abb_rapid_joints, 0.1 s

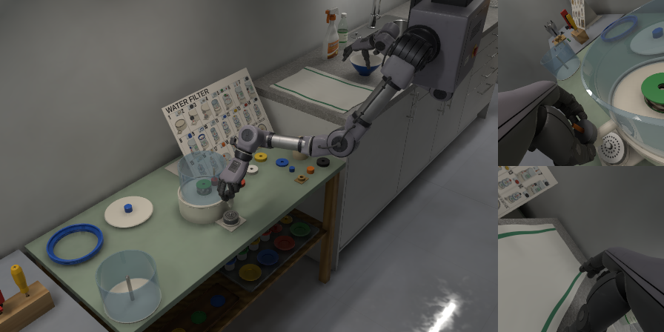R joints -5 15 133 0 -80 0, 443 -351 316, 20 -25 -95, 98 7 18, 96, tips 15 -12 123, 26 105 124, 5 106 125, -16 106 122, -40 102 103. L joints 20 21 64 -16 -76 80, 501 557 138, 1 -1 -100, -13 -99 1, 36, tips 15 -22 124, 23 -73 126, 5 -74 125, -12 -42 57, -28 -40 52. Torso joints 561. Base. Camera -386 1679 1245, 48 -67 -57, -82 -56 -3
T_ROB_R: MoveAbsJ [-5.2,15.0,133.1,-0.3,-79.8,0.1], vmax, fine, tool0;
T_ROB_R: g_MoveTo 96.0;
T_ROB_R: Set_thumb [15.0,-12.1,123.1];
T_ROB_R: Set_index [25.9,105.4,124.4];
T_ROB_R: Set_middle [5.0,106.3,125.3];
T_ROB_R: Set_ring [-16.1,106.2,121.7];
T_ROB_R: Set_little [-39.7,102.0,103.2];
T_ROB_L: MoveAbsJ [19.7,21.3,64.0,-15.8,-76.1,79.5], vmax, fine, tool0;
T_ROB_L: g_MoveTo 36.5;
T_ROB_L: Set_thumb [14.8,-21.8,124.3];
T_ROB_L: Set_index [22.8,-72.7,125.5];
T_ROB_L: Set_middle [5.0,-73.8,125.2];
T_ROB_L: Set_ring [-11.6,-41.8,57.5];
T_ROB_L: Set_little [-27.6,-39.5,52.5];
Set_torso [560.8];
Set_base [0.0,0.0,0.0];

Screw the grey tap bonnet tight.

T_ROB_R: MoveAbsJ [-5.2,15.0,133.1,-0.1,-79.8,0.2], vmax, fine, tool0;
T_ROB_L: MoveAbsJ [31.1,18.3,47.4,-20.8,-85.8,100.5], vmax, fine, tool0;
T_ROB_L: g_MoveTo 38.8;
T_ROB_L: Set_thumb [15.3,-20.1,124.2];
T_ROB_L: Set_index [22.7,-74.3,125.5];
T_ROB_L: Set_middle [5.0,-74.1,125.2];
T_ROB_L: Set_ring [-11.6,-41.3,59.5];
T_ROB_L: Set_little [-27.6,-39.0,54.0];
